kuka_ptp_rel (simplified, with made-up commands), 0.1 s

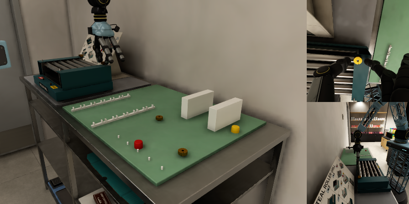R joints -8 34 -17 113 16 35 90, 657 -54 169, 0 0 -100, -33 -94 0, 38, tips 0 -32 176, 30 125 157, 0 29 178, -30 124 157. Torso joints 672. Base. Camera -228 -853 384, 81 47 -36, 50 -86 0

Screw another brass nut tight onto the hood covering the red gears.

PTP_REL {A1 0.05, A2 0.22, A3 0.08, A4 -0.03, A5 0.09, A6 -0.18, A7 -0.06}
GRIP(37.0)
SET_thumb({thumb_x 0.0, thumb_y 0.9, thumb_z 0.1})
